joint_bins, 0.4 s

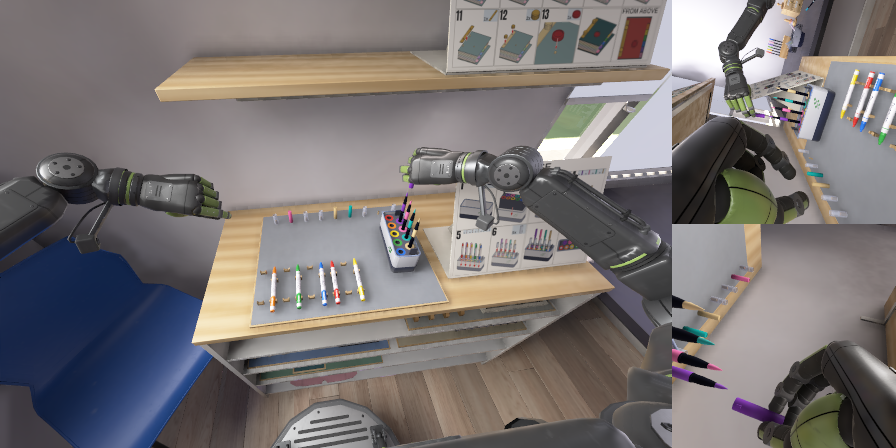R joints 49 64 -41 107 81 -39 -74, 581 -269 245, 86 -7 -51, 9 100 1, 3, tips 20 32 125, 22 53 121, 5 46 115, -9 34 64, -20 35 59. L joints 76 61 -74 91 138 -59 -106, 514 194 226, 47 -42 -78, 37 89 -26, 0, tips 21 -37 125, 21 -66 126, 5 -37 69, -9 -34 64, -20 -36 59. Torso joints 395. Base. Camera 102 -11 585, 69 -9 -72, -13 -99 0

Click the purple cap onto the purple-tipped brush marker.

126 130 130 126 143 127 111 0 128 128 128 128 128 128 128 128 128 128 128 128 128 128 128 128 128 128 128 128 128 128 1 128 128 128 128 128 128 128 128 128 128 128 128 128 128 128 128 128 128 128
